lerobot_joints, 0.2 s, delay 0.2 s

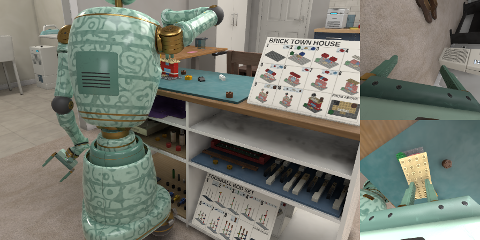R joints 129 35 -100 110 140 -105 54, 497 -132 913, 1 -1 -100, 78 -62 1, 25. L joints -15 0 3 63 114 81 17, 18 392 362, -43 63 -64, -4 70 72, 110. Torso joints 162. Base. Camera -1089 -561 1148, 91 21 -36, 22 -97 -1
{"right_j1.pos": 129.2, "right_j2.pos": 34.8, "right_j3.pos": -100.4, "right_j4.pos": 109.9, "right_j5.pos": 139.8, "right_j6.pos": -104.9, "right_j7.pos": 54.4, "right_grip.pos": 23, "left_j1.pos": -14.6, "left_j2.pos": 0.4, "left_j3.pos": 3.2, "left_j4.pos": 62.8, "left_j5.pos": 114.5, "left_j6.pos": 81.0, "left_j7.pos": 17.2, "left_grip.pos": 100, "t1.pos": 161.6, "forward.pos": 0.0, "left.pos": 0.0, "turn_left.pos": 0.0}

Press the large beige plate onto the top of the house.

{"right_j1.pos": 126.9, "right_j2.pos": 29.6, "right_j3.pos": -100.4, "right_j4.pos": 104.2, "right_j5.pos": 137.9, "right_j6.pos": -104.0, "right_j7.pos": 53.5, "right_grip.pos": 12, "left_j1.pos": -14.5, "left_j2.pos": 0.5, "left_j3.pos": 3.2, "left_j4.pos": 62.7, "left_j5.pos": 114.5, "left_j6.pos": 80.9, "left_j7.pos": 17.2, "left_grip.pos": 100, "t1.pos": 161.6, "forward.pos": 0.0, "left.pos": -0.1, "turn_left.pos": 0.0}
